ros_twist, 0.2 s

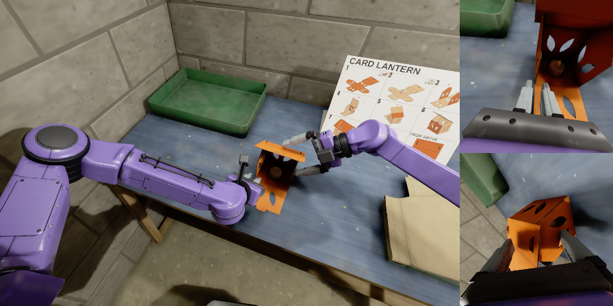R 558 -135 98, 8 81 -59, -42 -51 -75, 94. L 508 -20 35, 74 -30 -60, -40 -92 -3, 20. Base. Camera 128 9 593, 65 8 -75, 12 -99 0

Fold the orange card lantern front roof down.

right_twist: {linear: {x: -0.012, y: -0.094, z: 0.083}, angular: {x: -0.12, y: -0.35, z: 0.44}}
right_gripper: {position: 0.094}
left_twist: {linear: {x: -0.078, y: 0.006, z: 0.019}, angular: {x: 0.36, y: 0.16, z: -0.58}}
left_gripper: {position: 0.020}
cmd_vel: {linear: {x: 0.000, y: 0.000}, angular: {z: 0.00}}
